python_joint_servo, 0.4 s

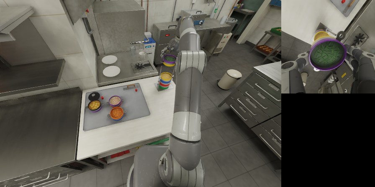R joints 6 48 -10 45 -12 91 -88, 815 -104 1184, 20 9 -97, 67 71 21, 104, tips 0 -65 176, 30 55 178, 0 62 178, -30 98 175. Torso joints 824. Base. Camera 18 155 1689, 64 -1 -77, -1 -100 0
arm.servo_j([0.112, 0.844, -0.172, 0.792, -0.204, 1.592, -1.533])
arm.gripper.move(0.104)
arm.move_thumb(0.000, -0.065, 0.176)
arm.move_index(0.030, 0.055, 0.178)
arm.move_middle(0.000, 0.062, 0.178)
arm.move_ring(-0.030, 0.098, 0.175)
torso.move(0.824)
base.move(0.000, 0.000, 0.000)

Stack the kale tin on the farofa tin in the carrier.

arm.servo_j([0.121, 0.869, -0.173, 0.745, -0.209, 1.609, -1.540])
arm.gripper.move(0.089)
arm.move_thumb(0.000, -0.029, 0.172)
arm.move_index(0.030, 0.027, 0.175)
arm.move_middle(0.000, 0.033, 0.176)
